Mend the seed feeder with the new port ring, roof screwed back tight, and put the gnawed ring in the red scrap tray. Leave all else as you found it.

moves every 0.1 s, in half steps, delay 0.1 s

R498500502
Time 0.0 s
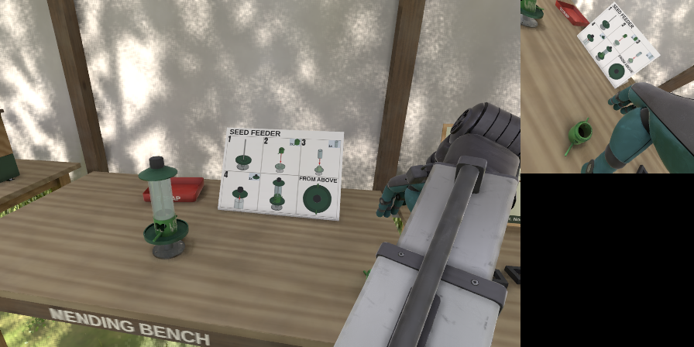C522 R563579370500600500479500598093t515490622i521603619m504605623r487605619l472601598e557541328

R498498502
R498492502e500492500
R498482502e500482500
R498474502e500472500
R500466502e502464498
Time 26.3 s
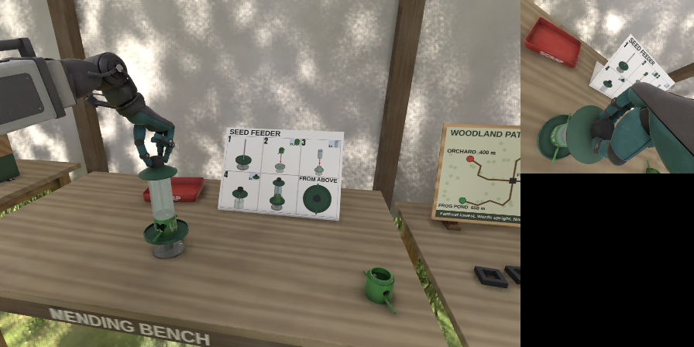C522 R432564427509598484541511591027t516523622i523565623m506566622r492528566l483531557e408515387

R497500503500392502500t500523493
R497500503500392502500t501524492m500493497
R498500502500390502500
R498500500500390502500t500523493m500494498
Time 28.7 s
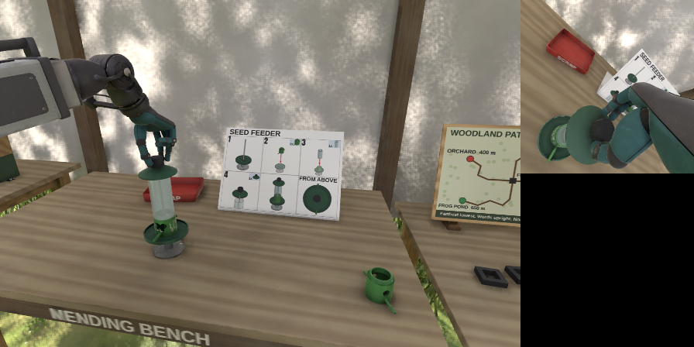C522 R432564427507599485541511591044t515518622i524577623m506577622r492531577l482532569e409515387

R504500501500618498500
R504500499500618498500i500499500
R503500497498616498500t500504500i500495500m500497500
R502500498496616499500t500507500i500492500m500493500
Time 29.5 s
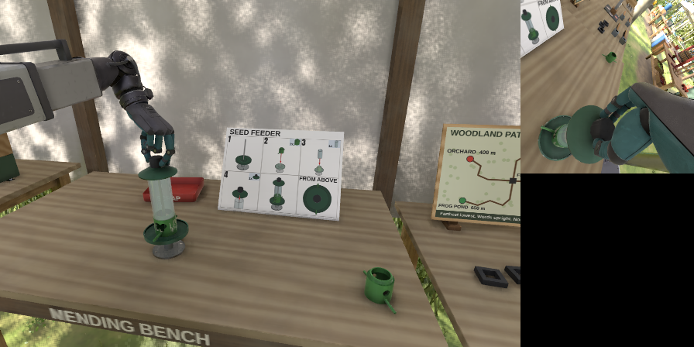C522 R433564426485599494587511453031t514523622i524568623m506569622r491531579l482532570e405514417

Rt503521493i499491498m500492497r500499496l501499498
R500500502t503530489i498486496m500488495l501499496
Rt504532487i498484496m499487495r500499496l502499496
R502500502498482500500t505536484i497482494m499485493r500499496l502500496
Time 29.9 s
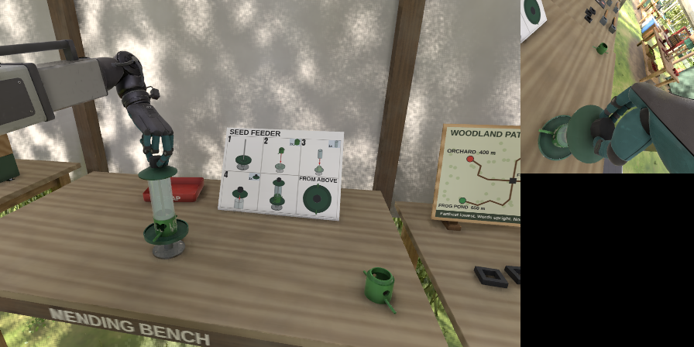C522 R433564426484599494585511449027t515525621i524566623m506566622r492531576l482532568e406514417

R501500504498458500500t505537483i497481494m499484493r500499496l502500496
R501498504500430500500t504535484i498483495m500486494r500499496l501499496
R499498506500406500500t503532486i498484495m500487495r500499496l500499496
R499500506500394500500t503530488i498486496m500489496r500499496l500499496
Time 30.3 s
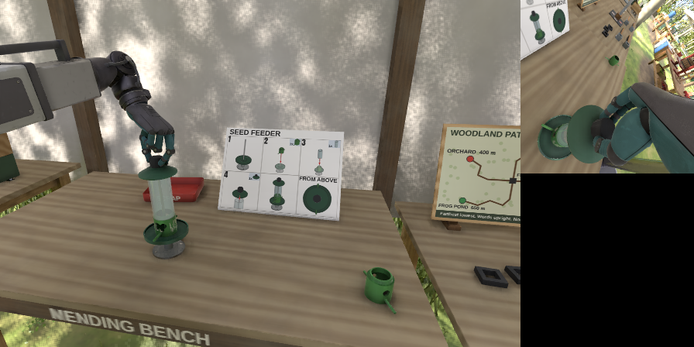C522 R433564427486598489596511475025t515525622i523566622m505565621r492530572l484531563e403514412

R499500506500390500500t502526490i498488497m500490496r500499496
R497498507502390500500t502524492i499489498m500492497r500499496l500500498
R497498507502390500500t501521493i499491498m500494498r500500496l500501498
R497500505502390500500t501520494i499492498r500500496
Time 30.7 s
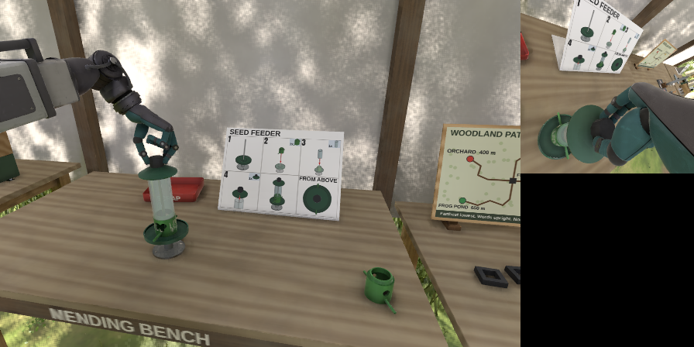C522 R432564427500598482579511560026t515525622i524566623m505566622r492528568l483530558e404515393

R497500505502392500500t500518494i499493498m501496498
R497500505502392500500i499494498r500500497
R497500503502390500500t501520493i499492498m500495498
R497500503502392502500t501526490i499490497m500492497r500501498
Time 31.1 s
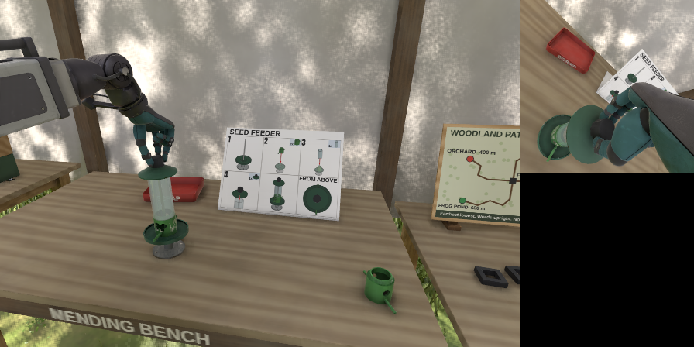C522 R432564427512598486521511597027t515524622i524565622m506566621r492528565l483531557e411515386

R497498503500390502500t502533486i498486496m499489495
R498498502500390502500t503536484i498484495m500487494
R498500502500390502500
R498500502500390500500t502535485i498485496m500488495
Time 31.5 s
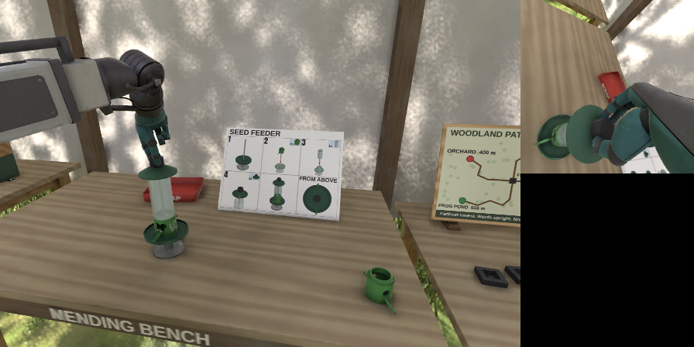C522 R431564427518598499444511582025t516524621i524565622m506565621r492529564l483531556e426515387

R498500502498392500500t501533486i497486496m499489496
R498500502498404502500t500531487i497487496m499490496
R498500502498424502500t499526490i498489497m500492497
R497500505498454502500t499512497i500495499m500496499r500500499
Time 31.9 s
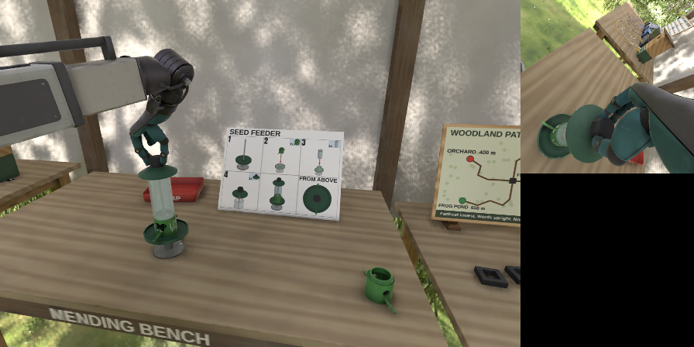C522 R431564426514598512403511521025t517525621i524566622m506565621r492529564l483531556e437514399

Rt500499500i501500500m501500500r500499500
R497500505500504500500r499500500
R497500505500520500500t499500500i500501500m500501500r500501500
R497500505500540500500t499500500m500501500r500501500
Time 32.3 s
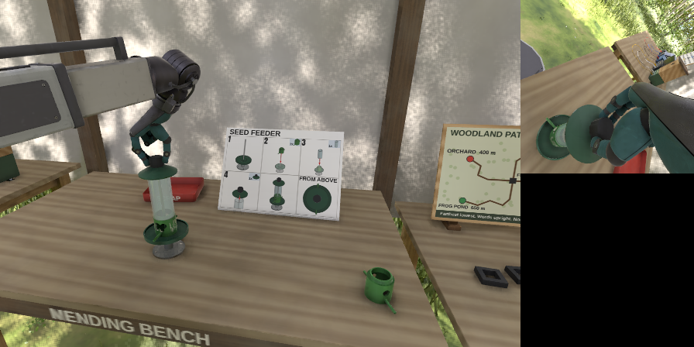C522 R431564427511598514401510505029t518522622i525567622m507566622r492529565l483531557e438514402

R497500505500560500500t499500500i500502500m500503500
R497500505500580500500t499496499i500506500m500506500r500500502l500500502
R499500506500596500500t499495499i499508500m500508500r499500507l499501505
R499500506502604500500m500507501r499501507l500500506
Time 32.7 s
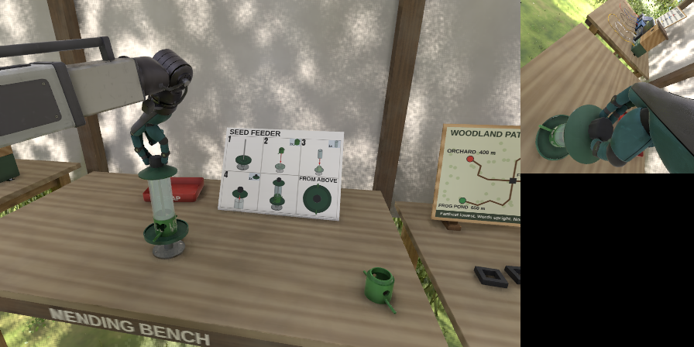C522 R431564427515599508411510544034t516520622i525569623m507569622r492529565l483531557e434514396

R499500506502606498500t499499500i499504500m500505501r499501506l500500509
R501500504502608498500t499501501r500502506l500501508
R503500503502606500500r500501503l500500505
R503500505502606500500r500501503l500500504
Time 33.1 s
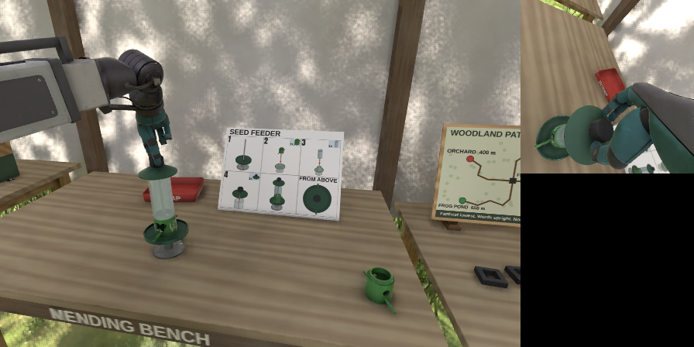C522 R432564428516598494468511594044t515517621i524576623m507576623r491530574l482531566e421514386

R503500505502606498500t500501500r500500502l500501502
R503498503500606498500i500501500l500501502
R502498502500606498500l500501502
R504500501499606496500
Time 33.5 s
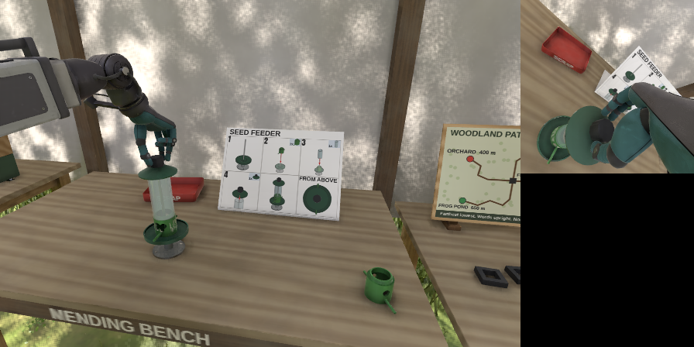C522 R432564427505599484553511584043t515518622i524576623m507576623r491531578l482532569e406514390

R504500501499606496500
R504500499500606498500
R503500497498608498500t500501500
R503500497498608498500t500504500i500496500m500496500
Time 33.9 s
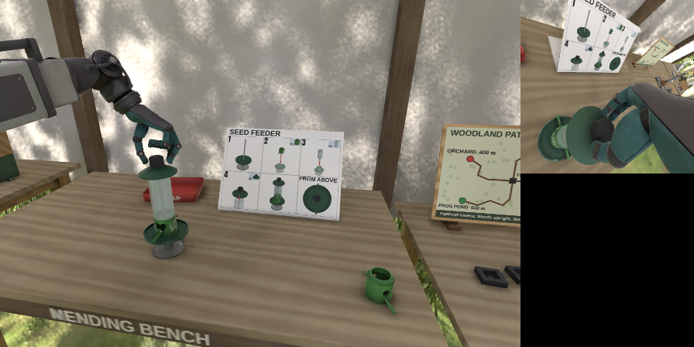C522 R433564427494599485594511531043t515518622i524577623m507576623r492531579l482532570e401514400

R502502498498606500500t500508500i500493500m500493500
R500502498498592500500t500510500i500490500
R500500498496572501500t501507498i500498500m500498499r500500498l501500500
R502498498496546501500t502519494i499495499m499494497r500499496l501500497
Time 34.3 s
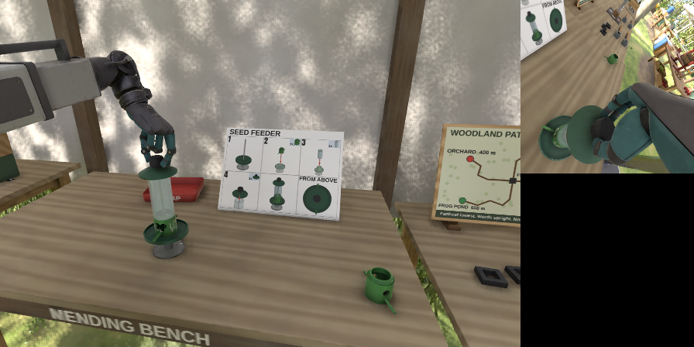C522 R433564426485599494587511452031t514523622i524569623m507570623r492531579l482532570e406514417

R502500500t505531486i498489497m499487494l501499496
Rt506537483i498484496m499484494r500499496l501499496
Rm500487495r500499496l501499496
Rt507538482i498482495m500484495r500499496l501499496
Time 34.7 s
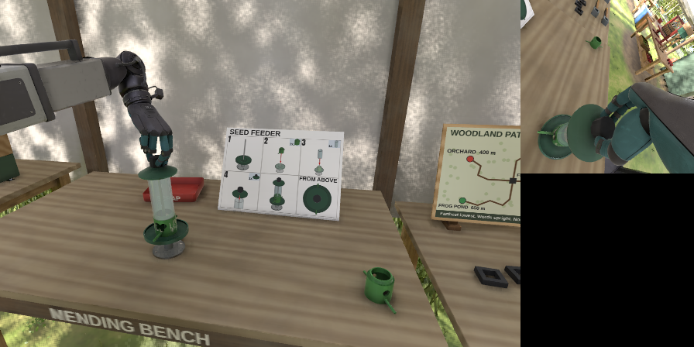C522 R432564426484599495580511441026t513526621i523568622m506567620r492530575l483531566e407514419

R504498501500482500500r500499496l501500496
R505498503500458500500t506537482m499485494r500499496l501500496
R503500505500428500500t506535484i498485496m499487495r500499496l501500496
R502500508500404500500t505532486i499487497m500489496r500499496
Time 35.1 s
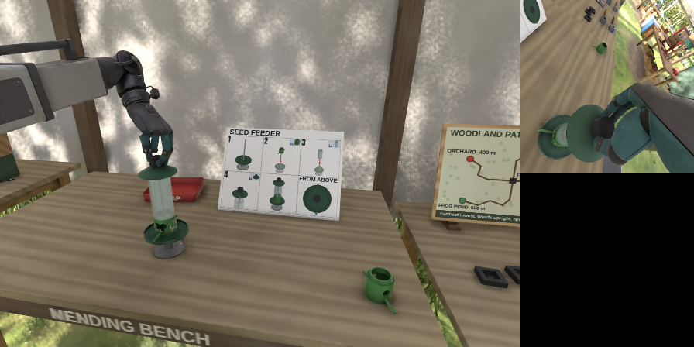C522 R432564426484598493587511453025t514526622i523567622m506566621r492529571l484531561e405514417

R502500508500390498500t504529488i499489497m501491496r500499496l500500498
R500500508500388498500t504527490i499490498m501492497r500500496l500500498
R500500508500388500500t504525490i499491498
R500500508502388500500t503524491m500493497r500500497
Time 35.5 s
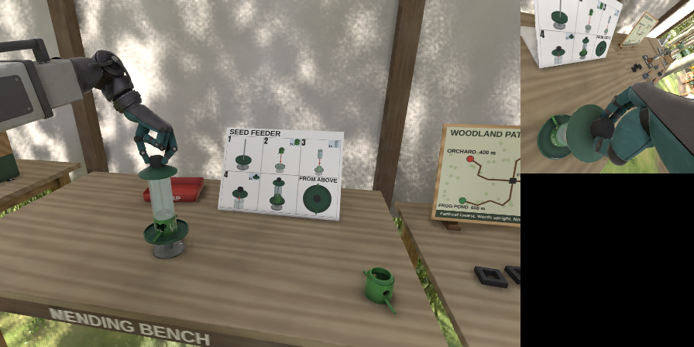C522 R432564426494598483596511526026t514526622i523567622m506566621r492528567l483531558e401514402

R498500509502386500500i499492499m500494498
R495500507502388500500i499492498m500494498r500501497
R495498507502388500500t504526491m500493498
R495500505502388500500t503525491m500494498
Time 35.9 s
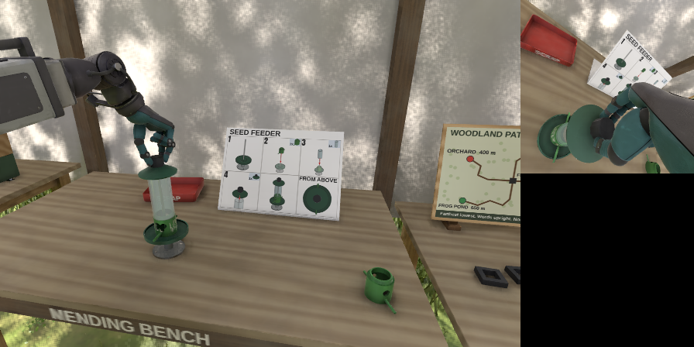C522 R432564427509598485536511593026t513525622i523567622m506566621r492528564l483531556e410515386

R495500505500388500500t504527490
R495500503500386502500
R495500503500386502500t503530488i499491498m500493497
R495500503500386502500m500492497
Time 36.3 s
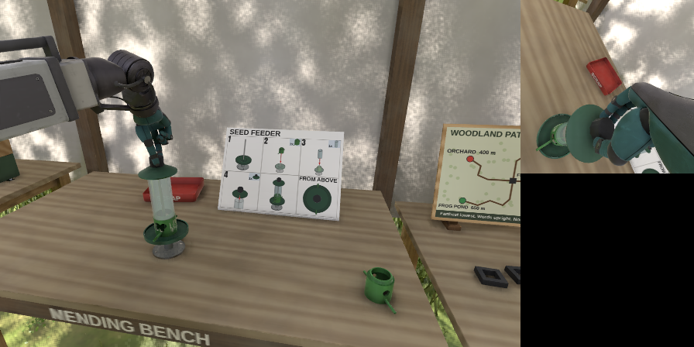C522 R432564427518598495465511593026t514525622i523567622m506565621r492529564l483531556e421514386

R496500501498388502500
R496500501498388502500
R496500501498402502500i499490498
R496500501498422502500t501527490i499491498m500493497
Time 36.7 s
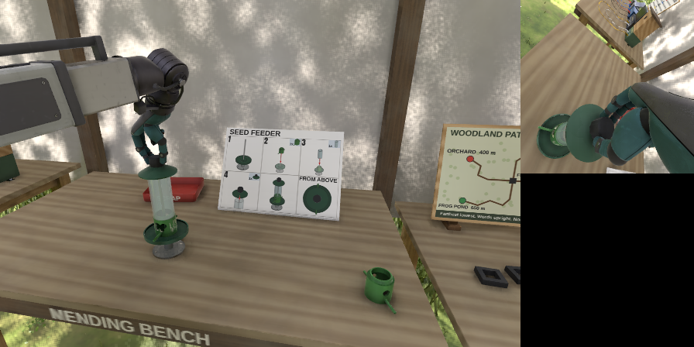C522 R431564427516598509408511537026t515525622i523567622m506565621r492529564l483531556e435514396

R497500503498452500500t500512497i499496499m500497499r500500499
Rt500499500i499500500m499500500r500500501
R495500503500504500500m500501500r499500500
R495500503500518500500t499499500i500501500r500500499
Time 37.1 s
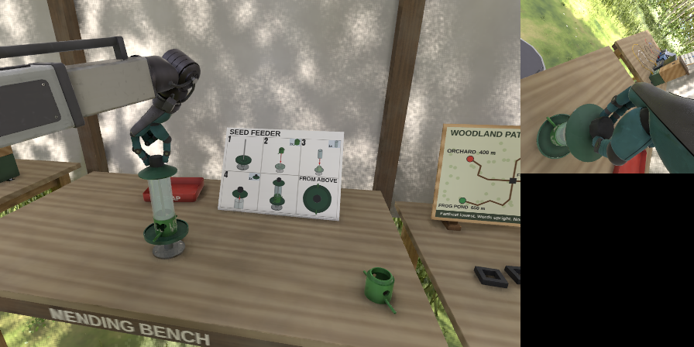C522 R431563427511598514401511501028t516524622i524568622m506566621r493529564l483531556e438514404

R497500505500538500500m500502500r500500499
R497500505500560500500t499500499i500503500m500502500
R499500504500582500500t500496499i500506500m500506500r500500502l500500502
R499500504500596500500t501495499i500507500m500508501r499500503l500500506
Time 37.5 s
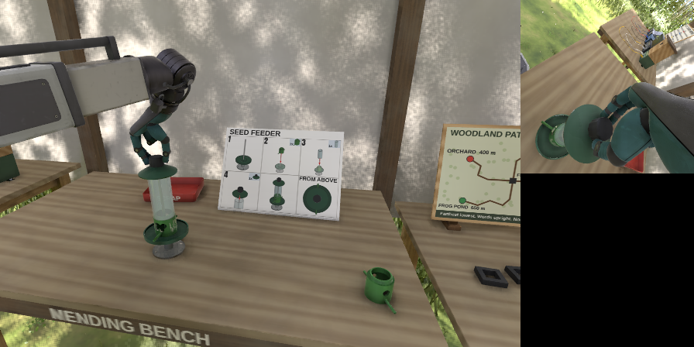C522 R431563427514598510405511528032t514521622i523569622m506567621r493529564l483531556e436514399

R499500504502604500500t501496500m500507501r499501509l499501510
R499500506502606500500t500499500m500505501l499501507
R501500506502606500500t500501501r500501506
R503500505502608498500i500501501r500502504l500501502
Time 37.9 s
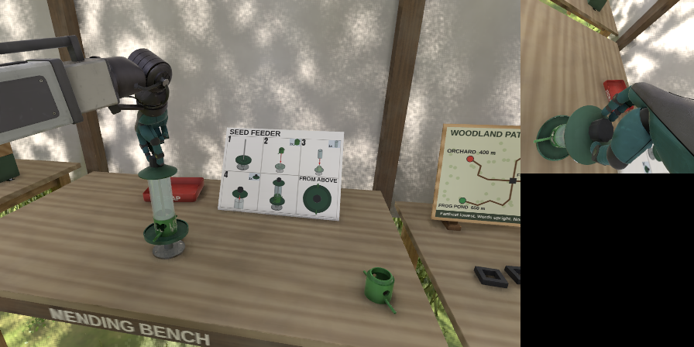C522 R431564428516599496458511590044t515517621i523576622m506576622r492530573l482531565e422514386

R503500503502606498500r500502504l500501506
R503500503502604498500t500501500
R503500503502606498500
R505498503500608498500
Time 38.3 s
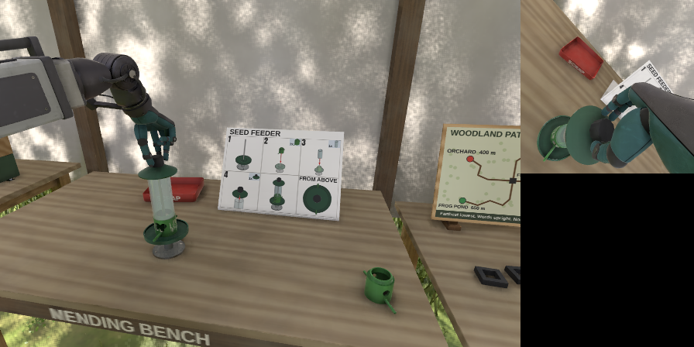C522 R432564427510599486526511596044t515518622i523577623m506576623r492531577l482532569e411515386

R504498501500606498500
R504500501500606498500
R504500499498606498500
R503500497498608498500i500494499
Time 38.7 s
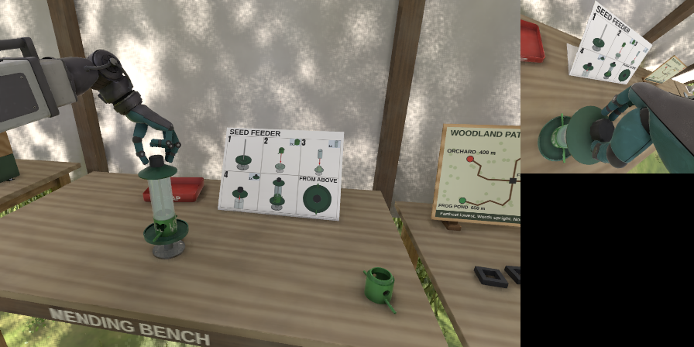C522 R433564427497599484586511549043t515518622i523577623m506576623r492532578l482532570e402514396

R503500497498606498500t500504500i500490499m500497500
R503502497498606498500t500508500m500493500
R502502498496592499500t500510500i500496500m500490500
R500500498496574501500t500501500i500498500m500496500
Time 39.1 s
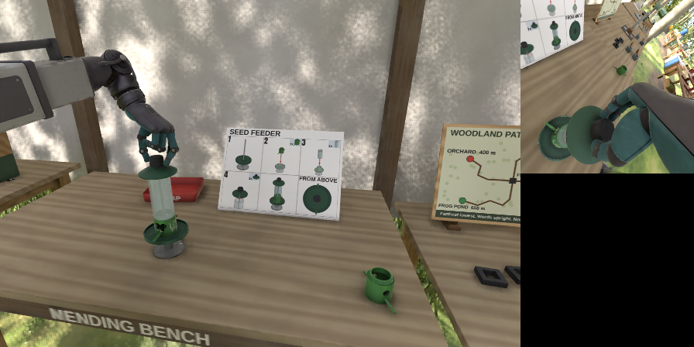C522 R433564426486599492593511465033t515522622i523568623m506572623r492532578l482532570e405514415

R500500498498546500500t501498499m500496500
R500500500498518500500t502512497i500496500m500497499r500499499l501500499
Rt503528490i499489497m500489495r500499496l501500497
Rt505540482i498481494m499483492l502499496
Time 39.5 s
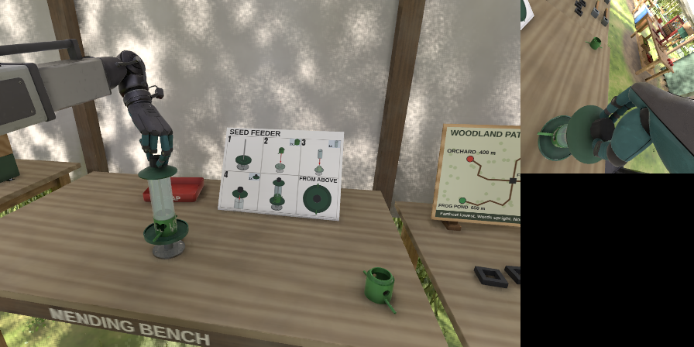C522 R433564426484599496580511440028t515524622i524567623m506567622r492531578l482532570e407514419

Rt505537483r500499496l502499496
R502498502498482500500i497481494m499483493r500499496l502499496
R503498503498456500500t504535485i497482495m500484494r500499496l501499496
R501498504500428500500t504533486i497483495m501486494r500499496l501499496
